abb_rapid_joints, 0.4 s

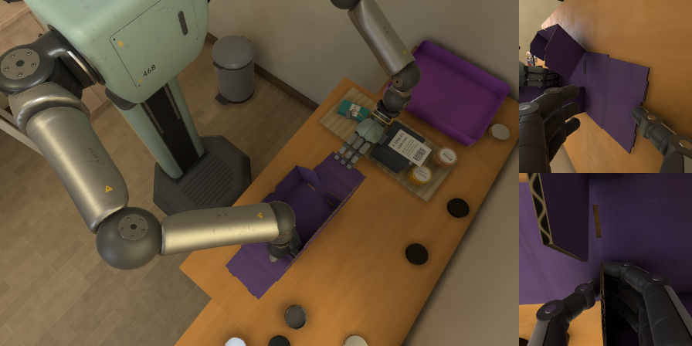R joints 88 18 -116 80 -58 -6 66, 600 -102 21, 17 1 -99, 4 100 2, 0, tips 0 -11 144, 23 5 143, 0 5 146, -23 4 145. L joints 68 48 -91 62 -55 46 16, 570 250 47, -3 -78 -62, 2 62 -78, 64, tips 0 42 144, 23 -40 147, 0 -40 147, -23 -39 147. Torso joints 783. Base. Camera 618 -242 957, -24 28 -93, 76 66 0
T_ROB_R: MoveAbsJ [88.1,18.1,-116.3,80.1,-58.2,-5.6,65.6], vmax, fine, tool0;
T_ROB_R: g_MoveTo 0.0;
T_ROB_R: Set_thumb [0.0,-10.8,144.0];
T_ROB_R: Set_index [23.0,5.3,143.0];
T_ROB_R: Set_middle [0.0,4.5,145.9];
T_ROB_R: Set_ring [-23.0,4.0,144.9];
T_ROB_L: MoveAbsJ [67.6,48.4,-91.5,61.8,-54.7,45.9,15.6], vmax, fine, tool0;
T_ROB_L: g_MoveTo 64.2;
T_ROB_L: Set_thumb [0.0,42.0,144.4];
T_ROB_L: Set_index [23.0,-40.3,146.9];
T_ROB_L: Set_middle [0.0,-39.9,147.0];
T_ROB_L: Set_ring [-23.0,-39.3,146.7];
Set_torso [782.9];
Set_base [0.0,0.0,0.0];

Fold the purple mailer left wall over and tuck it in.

T_ROB_R: MoveAbsJ [86.8,17.9,-117.2,79.3,-56.7,-6.7,64.7], vmax, fine, tool0;
T_ROB_R: Set_thumb [0.0,6.8,136.0];
T_ROB_R: Set_index [23.0,-1.5,143.0];
T_ROB_R: Set_middle [0.0,-4.0,142.1];
T_ROB_R: Set_ring [-23.0,-0.4,142.9];
T_ROB_L: MoveAbsJ [67.8,48.4,-90.5,63.3,-55.1,45.3,16.8], vmax, fine, tool0;
T_ROB_L: g_MoveTo 68.1;
T_ROB_L: Set_thumb [0.0,45.7,144.8];
T_ROB_L: Set_index [23.0,-40.0,146.9];
T_ROB_L: Set_middle [0.0,-40.2,147.1];
T_ROB_L: Set_ring [-23.0,-39.5,146.8];
Set_torso [781.5];
